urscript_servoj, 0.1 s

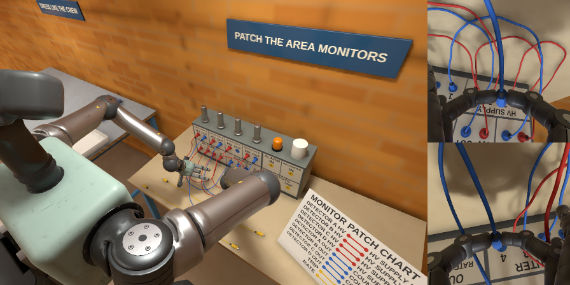R joints 74 15 -125 73 -24 -32 57, 661 -79 83, 58 8 -81, 3 99 12, 8, tips 0 -17 129, 23 77 145, 0 9 131, -23 77 145. L joints 81 28 -125 99 -41 -47 75, 578 167 132, 56 8 -82, -19 98 -4, 8, tips 0 17 130, 23 -87 142, 0 -9 131, -23 -77 145. Torso joints 928. Base. Camera 35 -467 1071, 56 48 -68, 59 -80 -9
servoj([1.2941, 0.2702, -2.1785, 1.2764, -0.4219, -0.5560, 0.9906]) # right
rq_move(238) # right
set_thumb([0.000, -0.017, 0.129]) # right
set_index([0.023, 0.077, 0.145]) # right
set_middle([0.000, 0.009, 0.131]) # right
set_ring([-0.023, 0.077, 0.145]) # right
servoj([1.4144, 0.4924, -2.1846, 1.7281, -0.7109, -0.8256, 1.3013]) # left
rq_move(238) # left
set_thumb([0.000, 0.017, 0.130]) # left
set_index([0.023, -0.087, 0.142]) # left
set_middle([0.000, -0.009, 0.131]) # left
set_ring([-0.023, -0.077, 0.145]) # left
set_torso([0.928])
set_base([0.000, 0.000, 0.0000])

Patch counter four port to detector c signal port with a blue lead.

servoj([1.2302, 0.2296, -2.1457, 1.0765, -0.3505, -0.4197, 0.8479]) # right
rq_move(255) # right
set_thumb([0.000, 0.001, 0.118]) # right
set_middle([0.000, -0.018, 0.109]) # right
servoj([1.4387, 0.5226, -2.1765, 1.7199, -0.6053, -0.7572, 1.0990]) # left
rq_move(254) # left
set_thumb([0.000, 0.000, 0.119]) # left
set_index([0.023, -0.088, 0.141]) # left
set_middle([0.000, 0.015, 0.113]) # left
